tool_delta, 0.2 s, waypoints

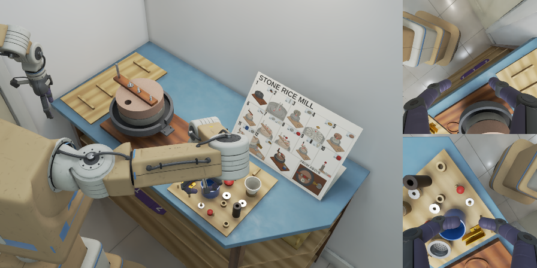R 1 1122 694, 0 100 -1, -99 0 -16, 26, tips 0 -22 130, 0 21 130. L -515 974 940, 0 100 0, -24 0 97, 61, tips 0 39 146, 0 -39 146. Base. Camera 1229, 0 77 64, 100 0 0

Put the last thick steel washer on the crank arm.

R500500505500500502501t500500500i500499500 L500499500500500500501t500500500i500500500 B500500500
